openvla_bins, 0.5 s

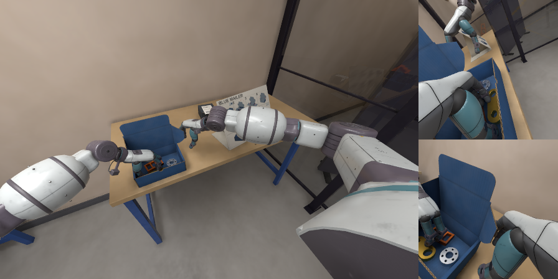R -119 7 799, -28 72 64, -64 -63 43, 58, tips 21 20 153, 30 100 155, 6 96 154. L -297 160 764, 3 73 69, -76 46 -45, 56, tips 21 -19 153, 30 -95 155, 6 -96 155. Base. Head -25 42. Camera 663, 0 -75 -67

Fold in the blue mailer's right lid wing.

78 145 120 179 96 160 117 128 128 128 129 126 127 128 128 128 128 128 128 128 128 128 128 128 128 128 128 127 128 128 128 128 128 128 128 128 128
